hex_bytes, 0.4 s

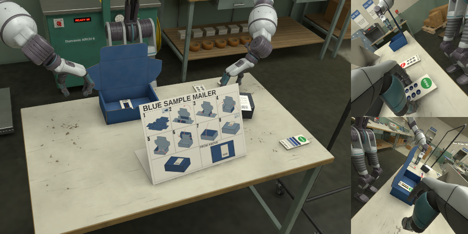R -340 857 1199, -3 100 6, 94 0 35, 51, tips 21 23 153, 30 94 154, 6 94 154. L 362 998 1516, -1 100 0, 89 1 47, 50, tips 21 -21 153, 30 -91 154, 6 -92 154. Base. Camera 1019, 5 62 78, 100 -8 0

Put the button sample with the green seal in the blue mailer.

80080080080080080093A8008008008008008008008008007FB80063E800800800B4A800800800800800800800800800800800800
